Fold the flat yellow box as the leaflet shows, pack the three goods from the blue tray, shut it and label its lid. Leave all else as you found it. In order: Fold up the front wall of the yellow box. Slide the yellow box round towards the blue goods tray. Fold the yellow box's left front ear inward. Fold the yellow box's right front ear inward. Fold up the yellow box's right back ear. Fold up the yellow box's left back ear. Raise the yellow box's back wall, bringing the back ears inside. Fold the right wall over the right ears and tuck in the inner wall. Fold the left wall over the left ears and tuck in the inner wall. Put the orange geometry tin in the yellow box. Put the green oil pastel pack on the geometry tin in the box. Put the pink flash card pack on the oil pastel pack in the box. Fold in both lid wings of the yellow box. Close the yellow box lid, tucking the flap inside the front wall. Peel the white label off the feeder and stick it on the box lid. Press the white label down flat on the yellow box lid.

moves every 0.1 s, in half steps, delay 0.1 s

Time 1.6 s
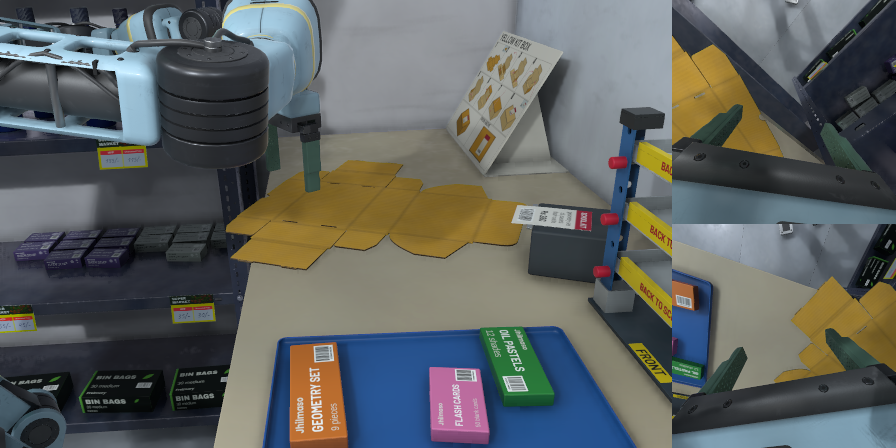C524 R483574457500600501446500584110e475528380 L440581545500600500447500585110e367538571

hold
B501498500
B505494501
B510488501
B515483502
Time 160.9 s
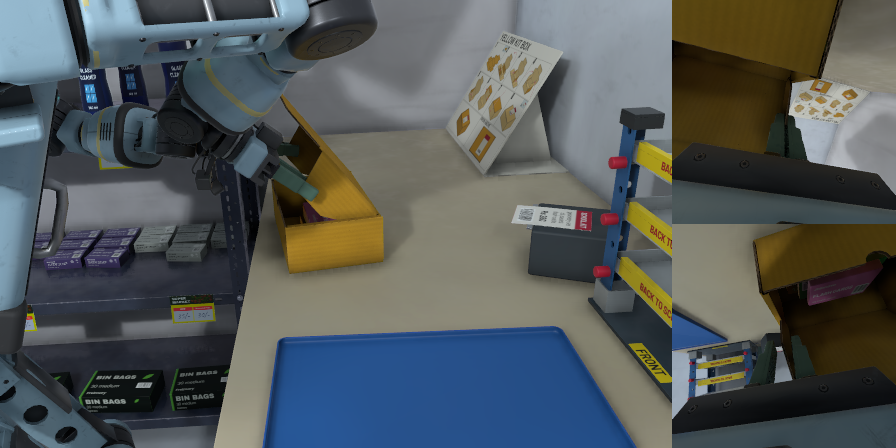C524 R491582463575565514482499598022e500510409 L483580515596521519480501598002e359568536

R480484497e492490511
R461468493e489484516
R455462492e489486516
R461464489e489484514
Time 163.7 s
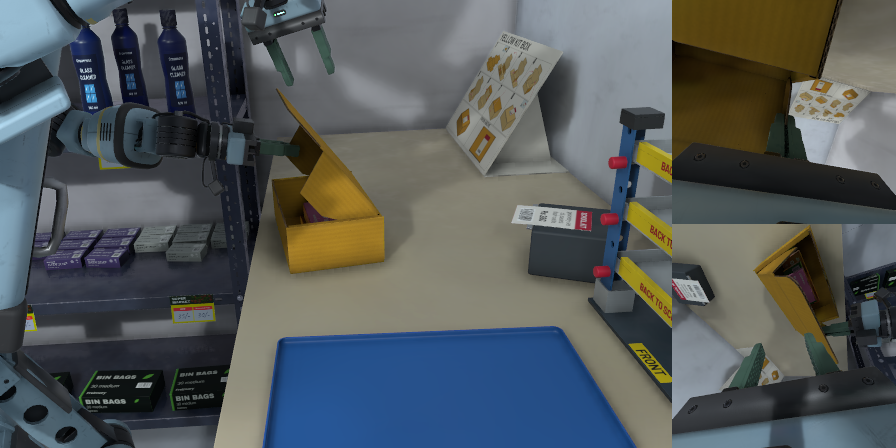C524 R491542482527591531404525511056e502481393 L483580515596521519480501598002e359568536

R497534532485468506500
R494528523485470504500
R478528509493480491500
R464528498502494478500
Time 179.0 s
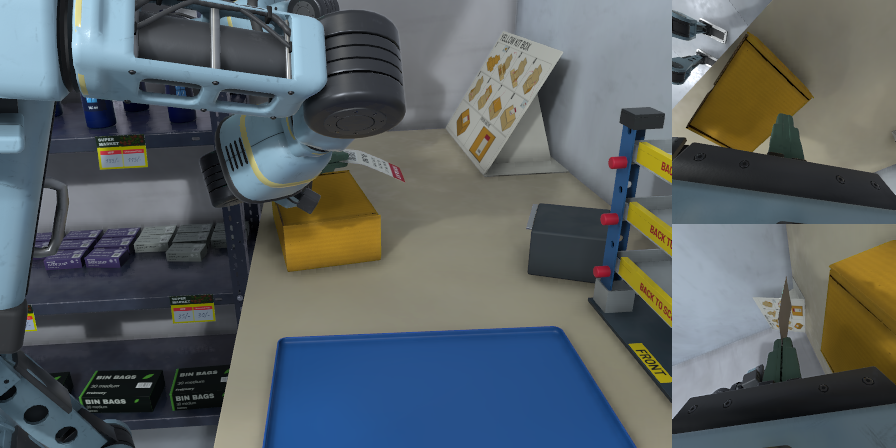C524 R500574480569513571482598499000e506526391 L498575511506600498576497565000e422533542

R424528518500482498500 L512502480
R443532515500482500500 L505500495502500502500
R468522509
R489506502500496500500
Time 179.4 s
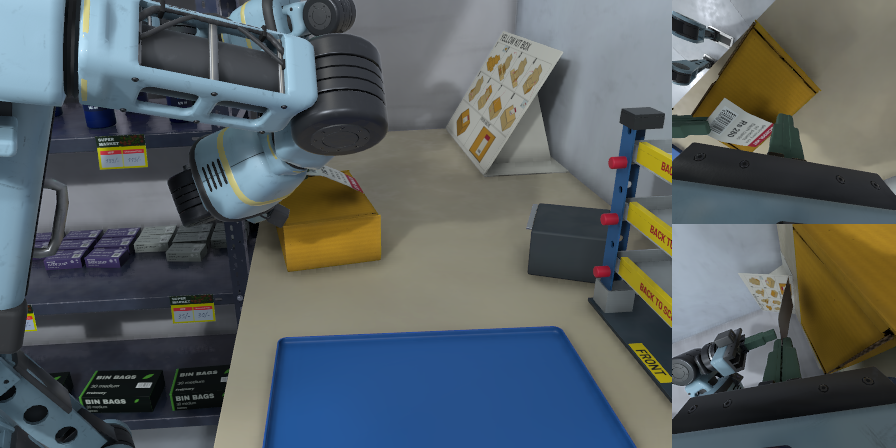C524 R485580483560513579483599497000e502532397 L500576508500600500576500565000e429532536

R500500500
hold
hold
R498516502500498500500e497518491
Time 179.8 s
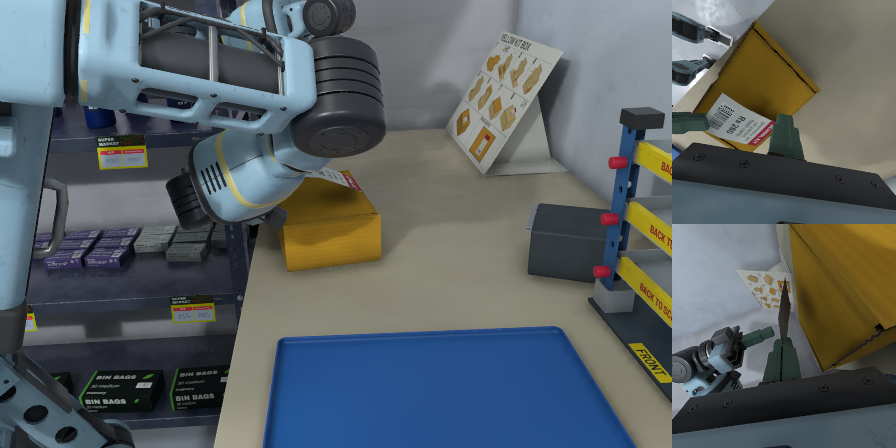C524 R485580483559512580483599497000e502533397 L501576508500600500576499565000e429532536

R494530501e492536485
R490538498500498500500e489540490
R488536498
R488532498
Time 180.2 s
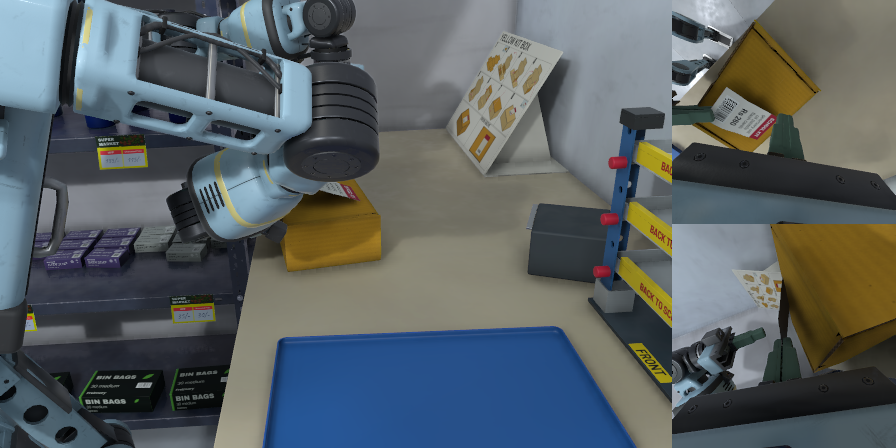C524 R483587483558512580483599497000e501538395 L500576508500600500576499565000e429532536

R492522499e491526494
R496514499e493518491
hold
hold
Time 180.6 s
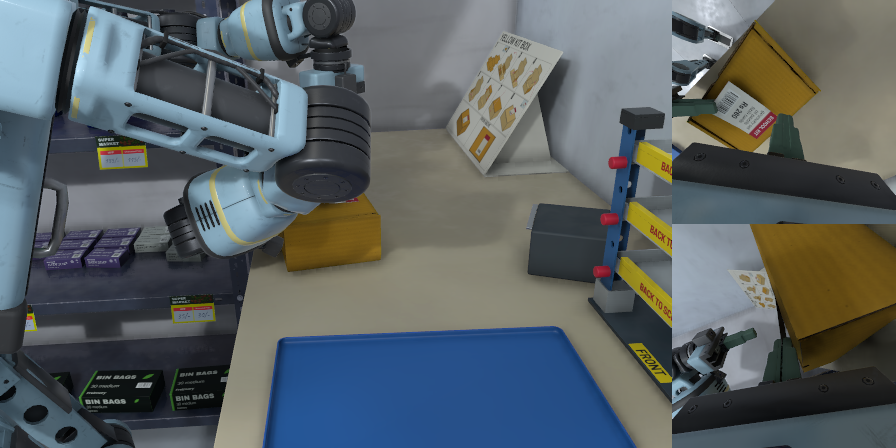C524 R482591483558512580483599497000e499544394 L500575508501600500576499565000e429532536

R498502500 L498502500
hold
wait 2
R499500494
R500500490500502500500
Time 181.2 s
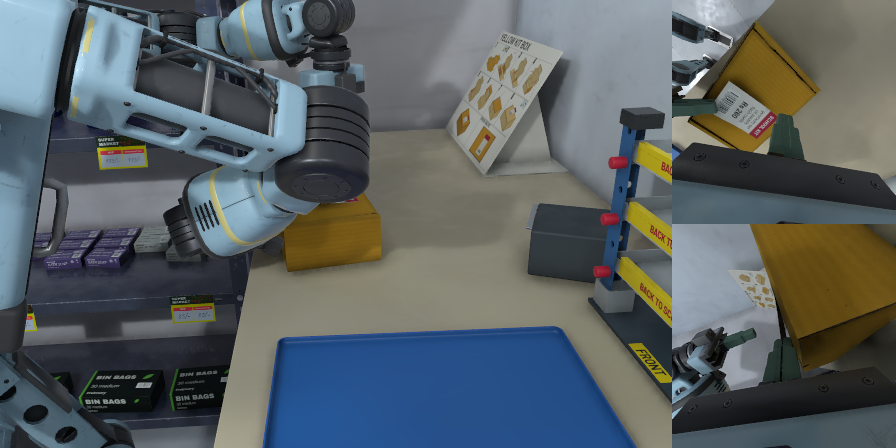C524 R481591483558512580483599497000e498544394 L500575508500600500576499565000e429532536

hold
hold
hold
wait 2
L509516461
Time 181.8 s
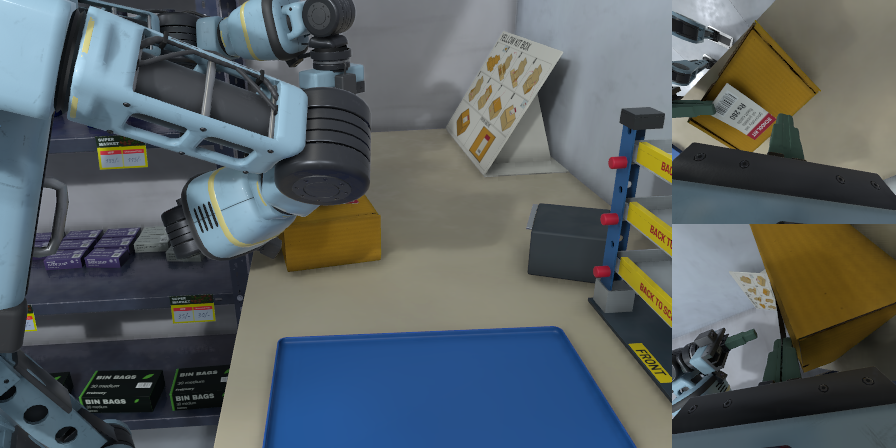C524 R481591482559512580483599497000e498544394 L500575508500600500576499565000e429532536

L517534426
L518550414
L514556427500498500500
L507560457e513522474
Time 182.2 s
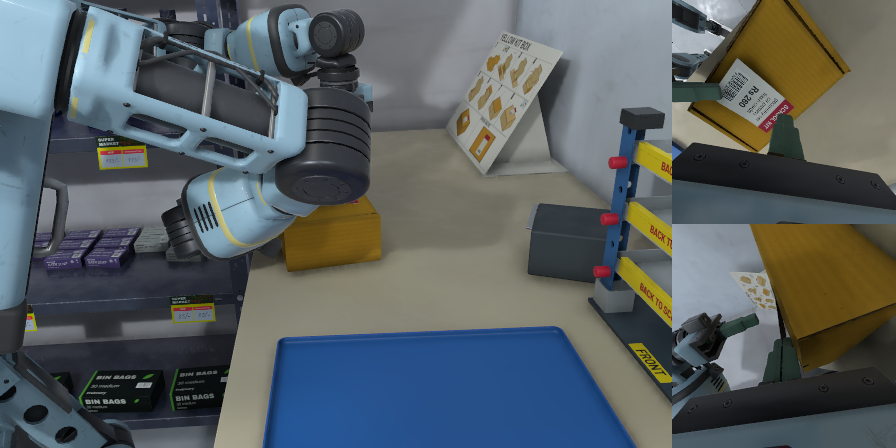C524 R481591482559512580483599497000e498544394 L503583493500600500576500566000e434536529

L502556486
L500540498
R500500500500500500510 L500524500
R500500498500500500509
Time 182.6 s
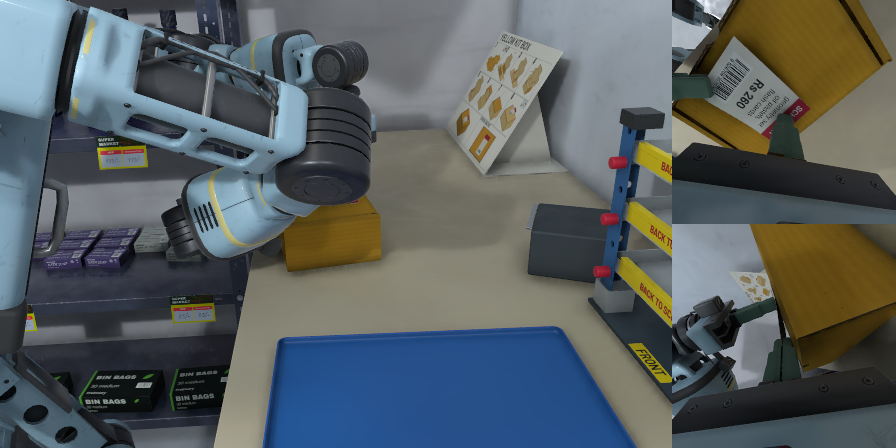C524 R481591482559512580483599497000e499544394 L504594490500600500575500566000e435541525

L500504500
hold
R496500499
R484498497
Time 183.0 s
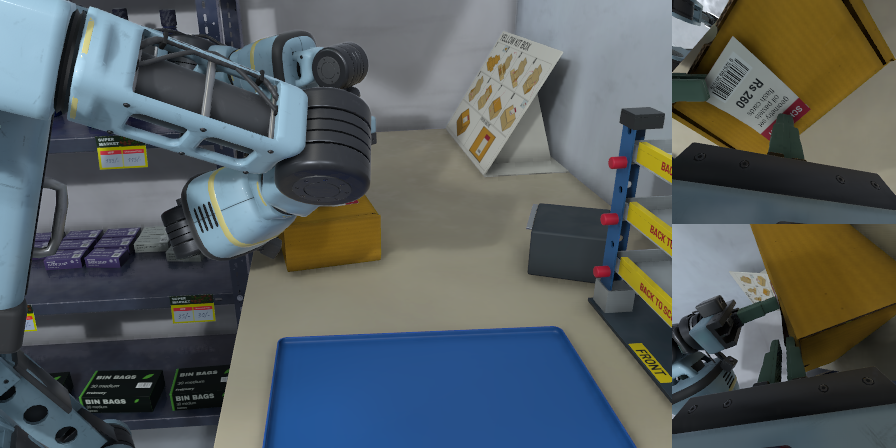C524 R481591482559512580483599497008e499544394 L504594489501600500575499566000e435541525

R470498495
R461500493e488524500
R458496487e488532490
R474474459e504514466 L500504500
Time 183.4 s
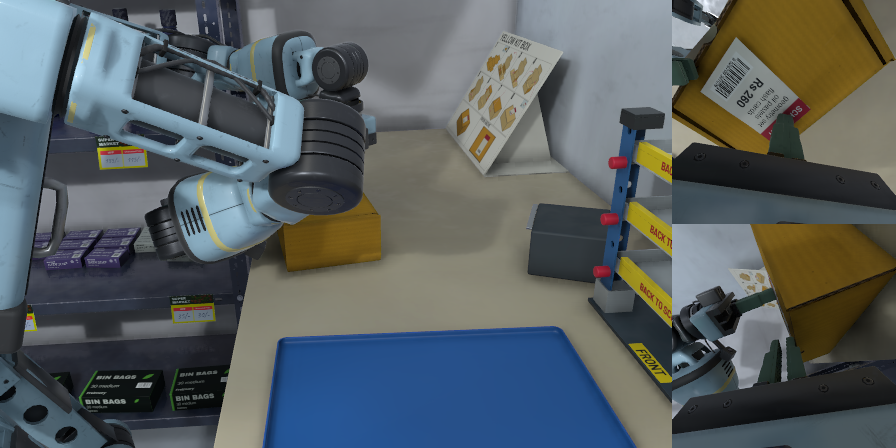C524 R474590481559513580483599497009e497547394 L504594490501600500575499566000e435541525

R491452432500500500540e521502435
R499440421500500500540e523504413 L500492500
R499440421500500500540e519504412 L496482499
R499446433500500500540e513498425 L474482496
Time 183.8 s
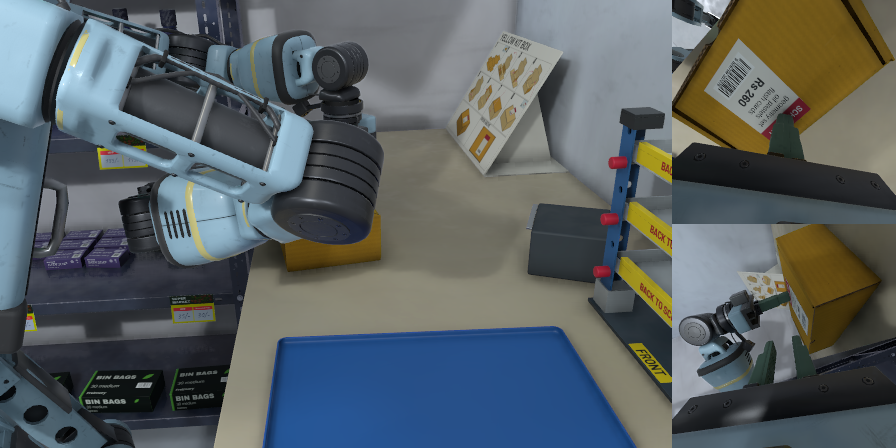C524 R472580466559513580483598496031e500550382 L504593489500600500575500566000e435541525

R498460449500500500540e505506436 L455496492
R500480474500500498527e499508459 L464514494
R501494492 L486526498
L500518500
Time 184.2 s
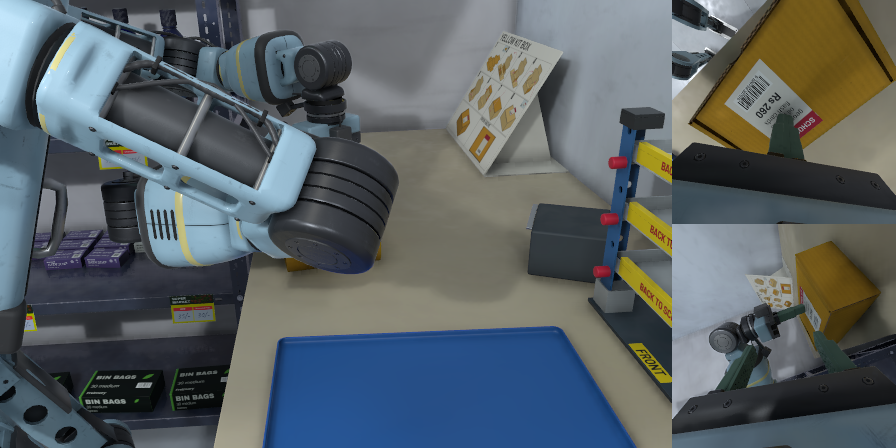C524 R472573457558513580483599496080e501550368 L497594488501600500575499566000e431542529

R500502500 L502506500
L500492500
L496480499
L475482494
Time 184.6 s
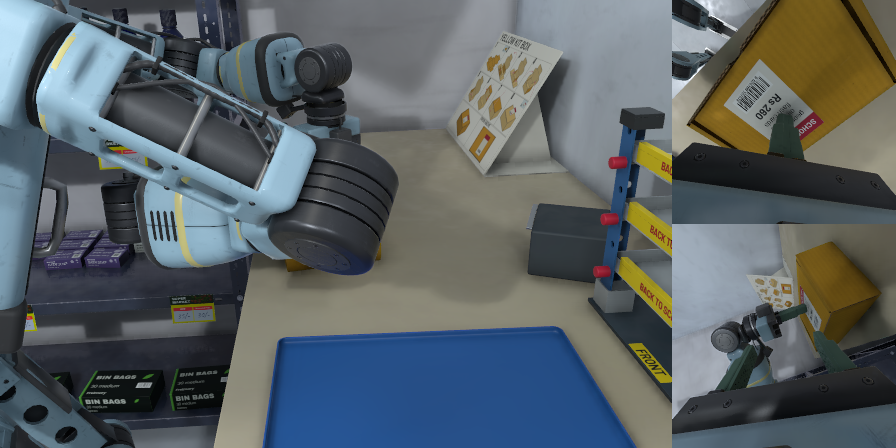C524 R472573457559513580483599496080e501550368 L497593488500600500575500566000e431543529

L455496490
L464514494
L488526498
L500520498
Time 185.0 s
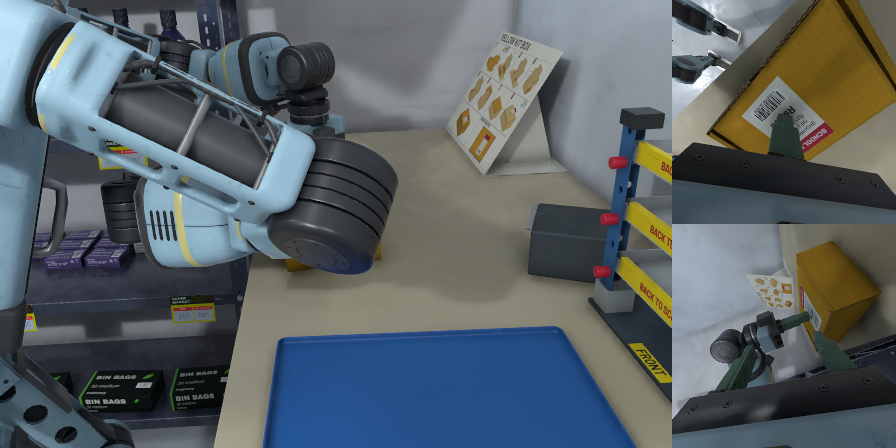C524 R472573457559513580483599496080e501550368 L490594487501600500575500566000e427544532

L500504500
L500492500
L496480499
L475482494
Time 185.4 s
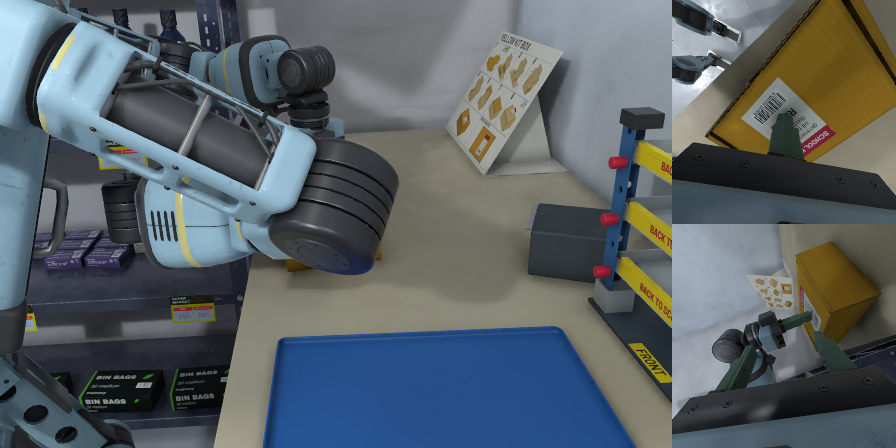C524 R472573457559513580483599496080e501550368 L490593487500600500575500566000e427544532

L455496490
L464514494
L488524498
L500520500
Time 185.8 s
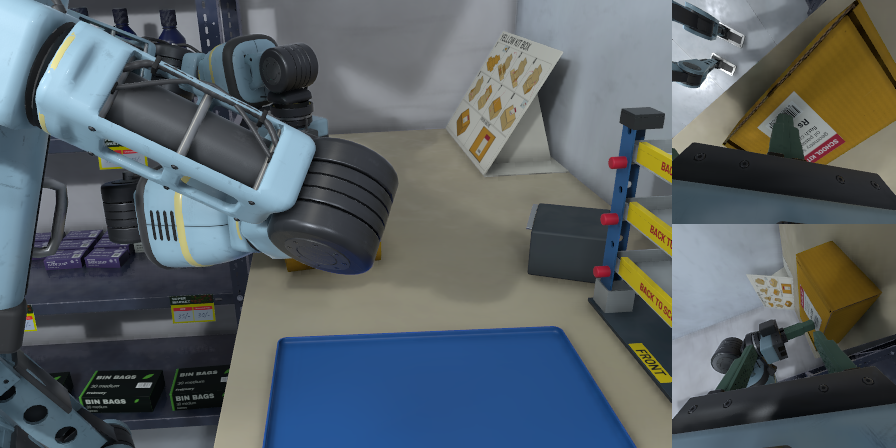C524 R472573457559513580483599496080e501550368 L484594485501600500575500566000e424546534

L500504498
L500486500
L499468504500500500540
L500456535496500499540
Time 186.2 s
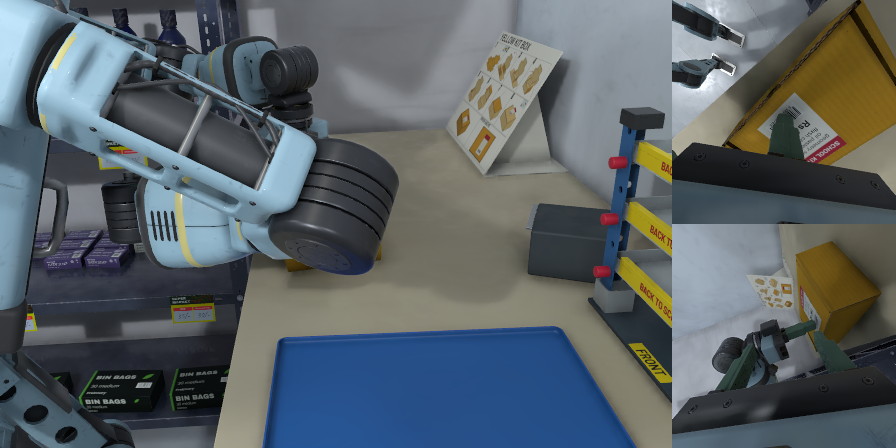C524 R472573457559513580483599496080e501550368 L484593485500600500575500566000e423546534

L499456565492500499540
L501458579490500498540
L501460581490500498540
L501458579492500499540e465468539
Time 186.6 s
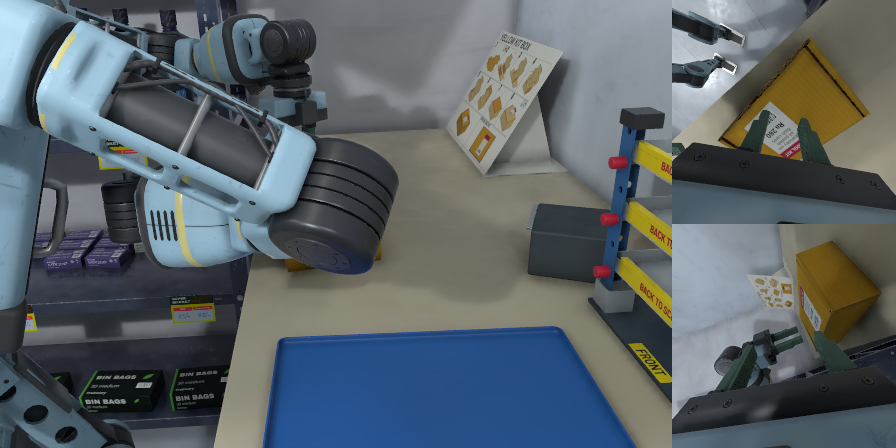C524 R472573457559513580483599496080e501550368 L484583499501600494575503566048e418541541

L499458579492500499535e468466535
L499458579490500498500
L499460579490500498500
L499466567492500499500
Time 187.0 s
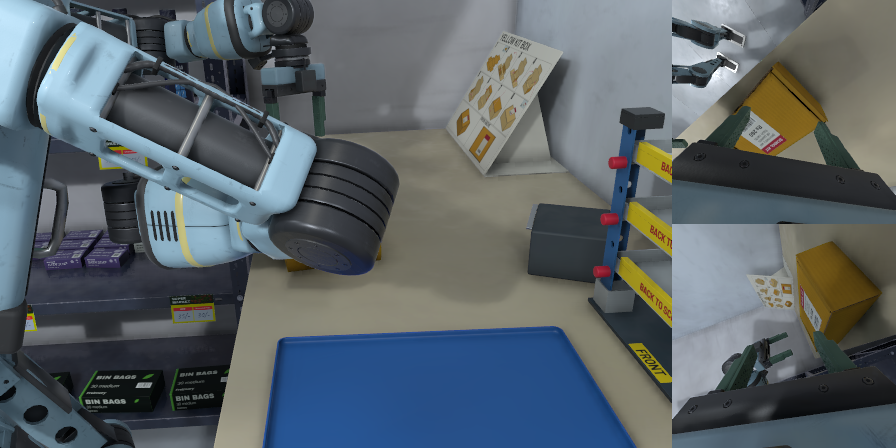C524 R472573457559513580483599496080e501550368 L484574516503599487575506566090e411535548

L500474551492500499500
L502486527
L501496508
hold
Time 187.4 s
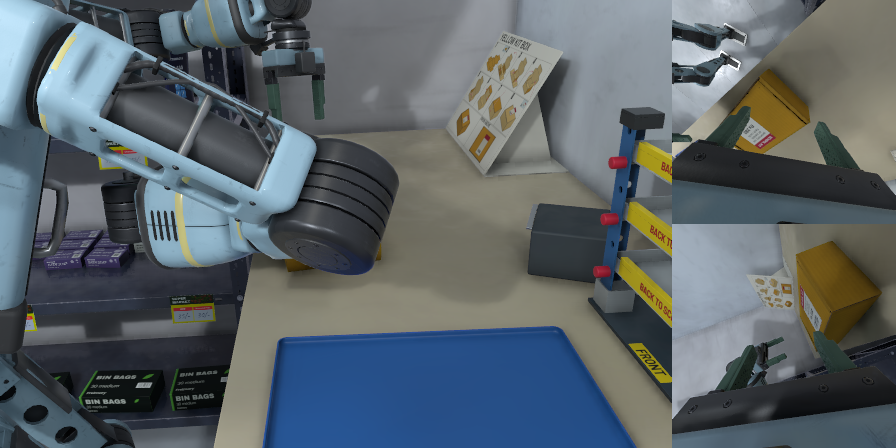C524 R472573457559513580483599496080e501550368 L484570526503598483575509565090e408531551

hold
hold
L515514462504510499460
L529528424509522497460
L536534409511528498460
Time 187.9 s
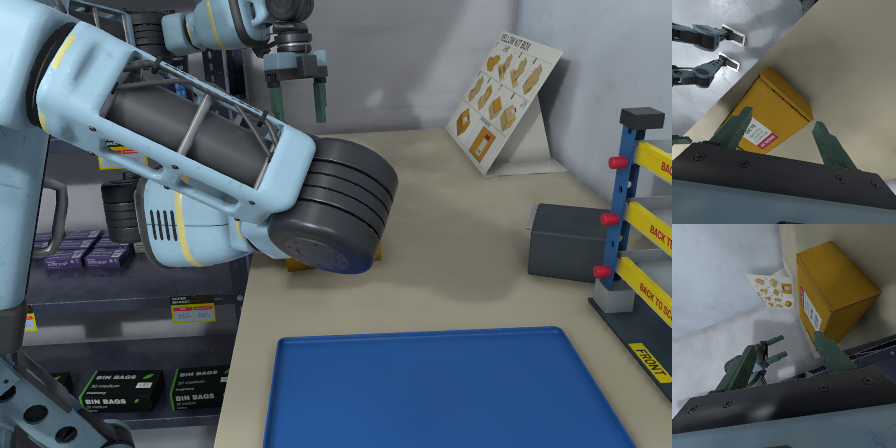C524 R472573457559513580483599496080e501550368 L486572520503599485579507561078e409532550

L533532410511528498500
L533532410511528498500
L533534412511528498500
L530546420508528499500
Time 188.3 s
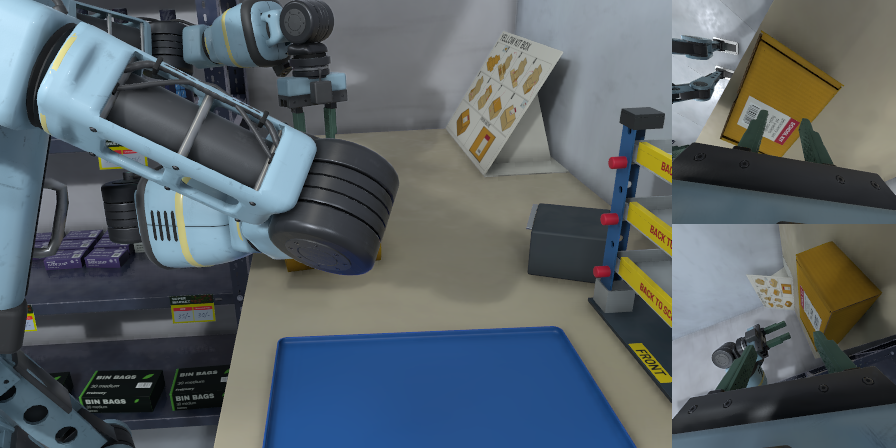C524 R472573457559513580483599496080e501551368 L493579500502600492590501544045e422536541

L525558433508528499500e538514456
L515564458511528498500
L507556483511526496500
L501544496504516499500
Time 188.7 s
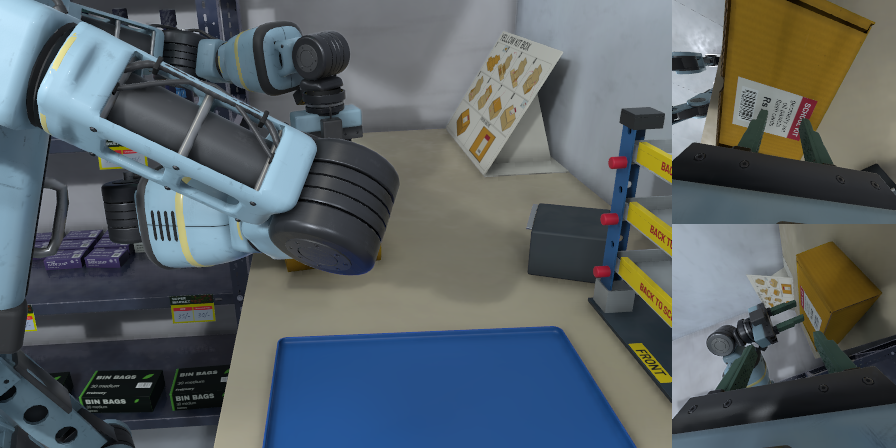C524 R472573457559513580483599497080e501550368 L498591488502600500597498524045e431539531

L500526500
L498514500
L498514500
hold
L498512500
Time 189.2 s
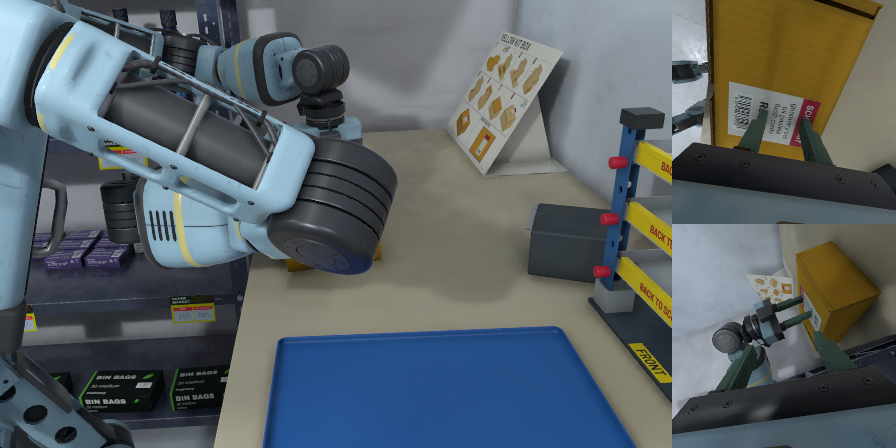C524 R472573457559513580483599496080e501550368 L498594488503600500598497519044e431541530

L498498500
L494484499
L475482494500500500500
R500498500 L455494490
L464516494
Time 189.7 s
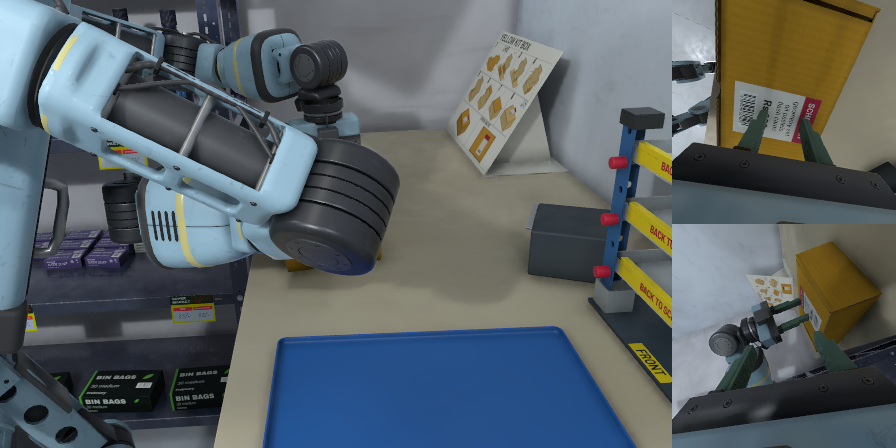C524 R472573457559513580483599496080e501550368 L496592488503600500598497519045e430541531

L488528500
L500522500
hold
hold
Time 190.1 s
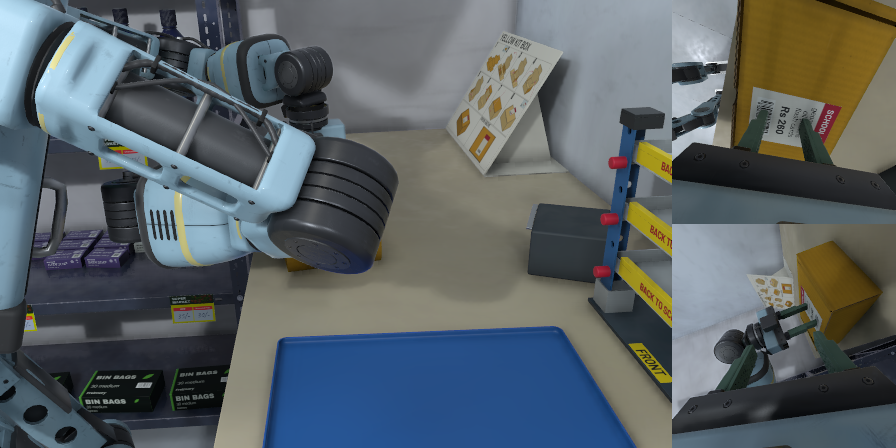C524 R472573457559513580484599497080e501550368 L491595487503600500598497519045e427543533

hold
hold
L498490500
L497468506500498500540
L496452534496494499540
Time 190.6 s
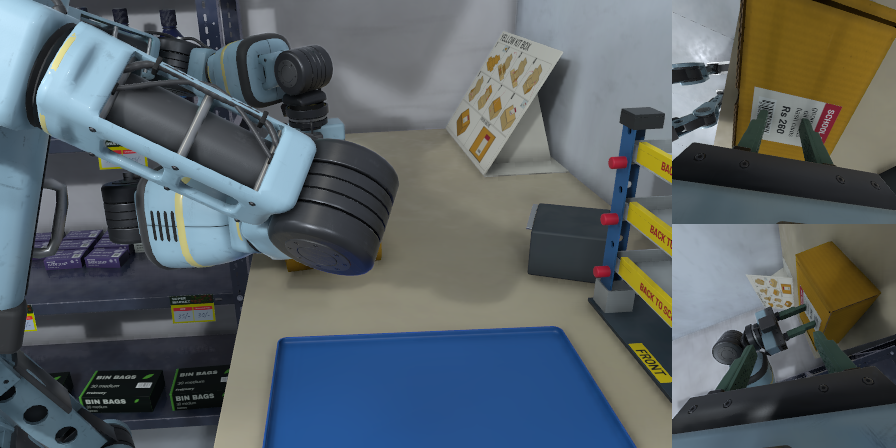C524 R472573457559513580483599496080e501551368 L491593487503600500598497519045e427543533

L489454563494490501540
L485458579492486501530
L486460581492486501500
L486460581491486503500e461470540
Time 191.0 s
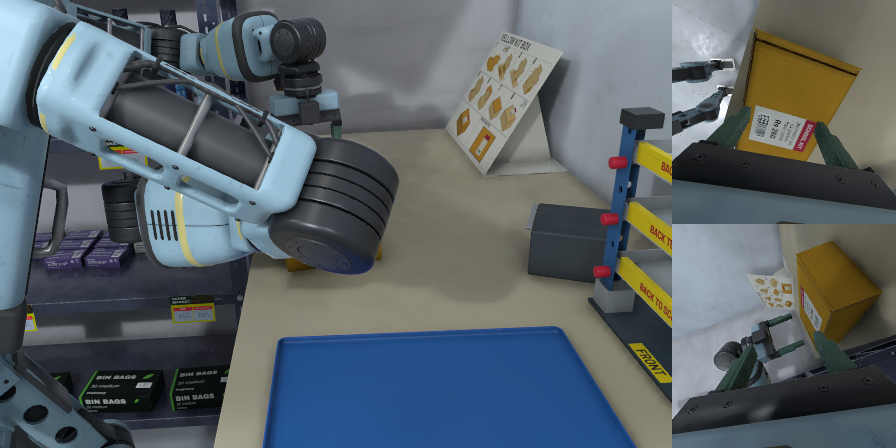C524 R472573457559513580483599496080e501550368 L488583500503600496596498527090e421538540

L486460581491486503500
L486458581494486501500
L487462577494488501500
L489466565492486501500
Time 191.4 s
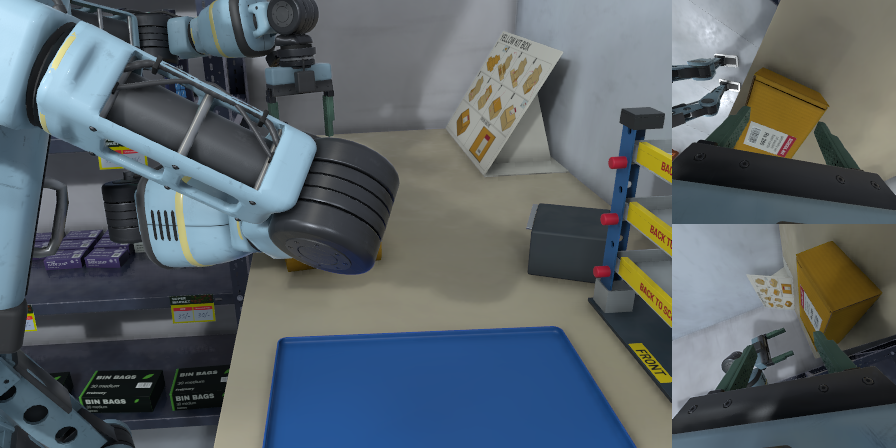C524 R472573457559513580483599496080e501550368 L486574518503600491593501537090e413532548

L492474549492486501500
L495486528
hold
hold
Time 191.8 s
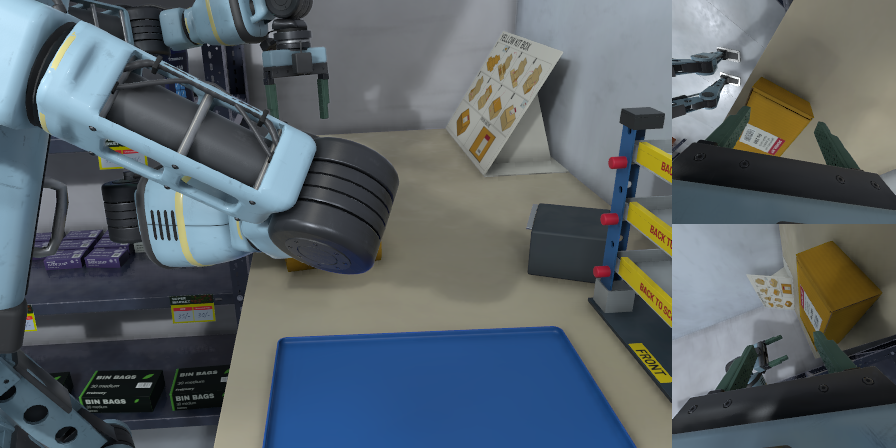C524 R472573457559513580483599496080e501550368 L484570527503599486590503544090e408530552

L500502500
hold
hold
hold
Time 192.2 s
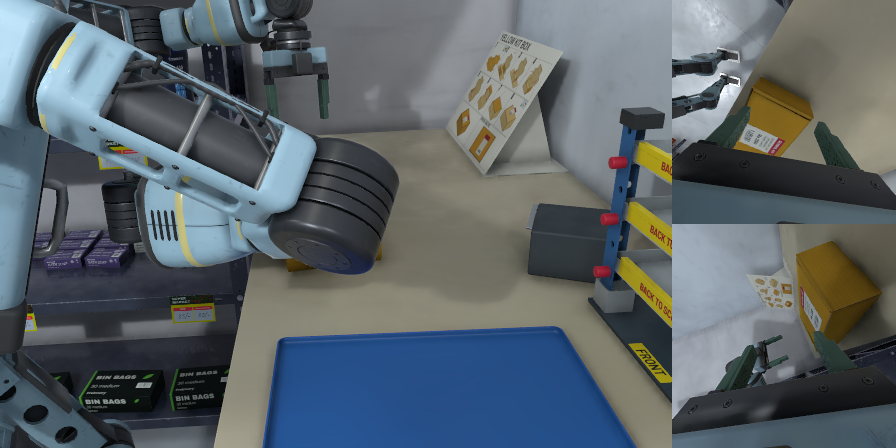C524 R472573457559513580483599496080e501550368 L484570527503599486590503544090e408530552

hold
hold
hold
hold
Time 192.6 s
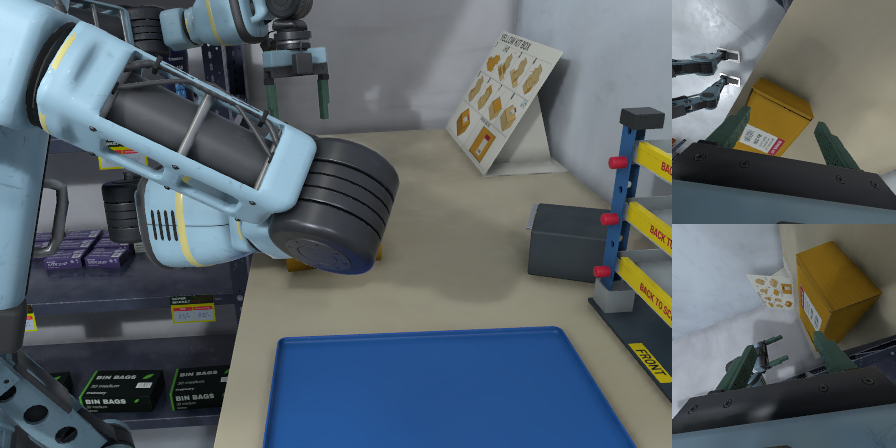C524 R472573457559513580483599496080e501550368 L484570527503599486590503544090e408530552

done
